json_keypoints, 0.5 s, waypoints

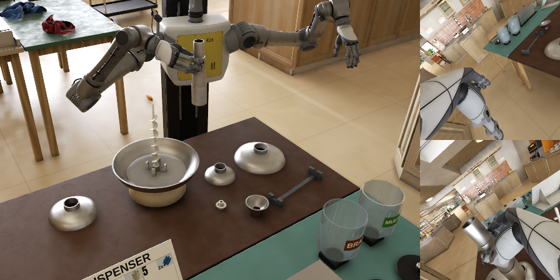R 535 -154 438, 18 92 -35, 98 -19 -1, 37, tips 14 22 134, 25 74 135, 7 76 135, -11 74 131. L 386 576 293, 0 0 -100, -100 0 0, 104, tips 9 10 133, 25 -112 135, 7 -113 135, -11 -113 131. Base. Camera 1855 -613 1022, -78 30 -55, 35 94 2
{"right": {"points": [513.8, -264.8, 480.1, 507.3, -148.9, 438.5, 563.5, -160.0, 438.1], "thumb": [13.8, 21.7, 134.0], "index": [25.3, 74.4, 135.3], "middle": [6.9, 76.0, 135.0], "ring": [-11.0, 73.7, 131.2]}, "left": {"points": [386.2, 575.9, 412.6, 324.1, 575.7, 292.7, 447.8, 575.7, 292.5], "thumb": [8.8, 9.9, 133.1], "index": [24.9, -112.5, 134.8], "middle": [6.5, -112.5, 135.3], "ring": [-11.3, -113.2, 131.3]}, "base": [0.0, 0.0, 0.000]}

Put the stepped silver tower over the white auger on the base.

{"right": {"points": [569.6, -392.0, 583.9, 600.5, -282.0, 541.6, 638.7, -301.2, 541.2], "thumb": [15.8, 58.7, 122.0], "index": [22.4, 53.5, 128.3], "middle": [6.5, 66.3, 131.6], "ring": [-10.9, 68.3, 130.1]}, "left": {"points": [385.9, 575.7, 412.6, 323.9, 575.6, 292.7, 447.6, 575.6, 292.6]}, "base": [-0.1, 0.0, 0.000]}
